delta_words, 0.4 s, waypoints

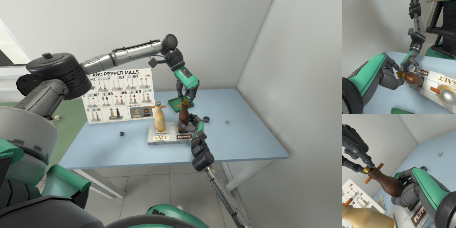R 60 420 392, -63 14 77, 77 0 63, 47, tips 15 14 124, 21 75 125, 4 76 125, -13 75 122, -28 90 109. L 55 308 395, -1 100 1, -77 -1 63, 10, tips 14 -29 124, 15 -63 125, 6 -44 67, -10 -40 59, -21 -39 54. Base. Head 21 40. Camera 532, -2 70 72, 100 3 0

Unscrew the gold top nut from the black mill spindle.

R near 1 tipaway 0 close 14t501518497i500490498m500494499r500496500l500500500 L right 1 up 2 away 1 ccw 51 tipright 1 close 10t503484496i502515495m500500496r499498497l500499498 B500500500 E500500
